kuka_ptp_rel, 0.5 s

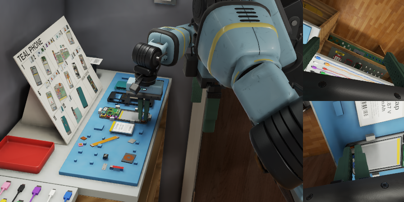R joints 119 78 -92 128 -92 88 -26, 386 -357 38, 0 0 -100, 97 -25 0, 6. L joints 159 40 -82 115 -46 105 -97, 331 156 335, 0 0 -100, 0 100 0, 110. Torso joints 380. Base. Camera 538 923 744, -12 -88 -45, -99 10 7

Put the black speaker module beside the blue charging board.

R: PTP_REL {A1 5.71, A2 -19.14, A3 -3.49, A4 -7.73, A5 3.41, A6 -0.54, A7 9.65}
R: GRIP(19.0)
L: PTP_REL {A1 0.30, A2 -0.15, A3 0.15, A4 -0.31, A5 0.18, A6 0.25, A7 0.03}
SET_torso({t1 -2.1})
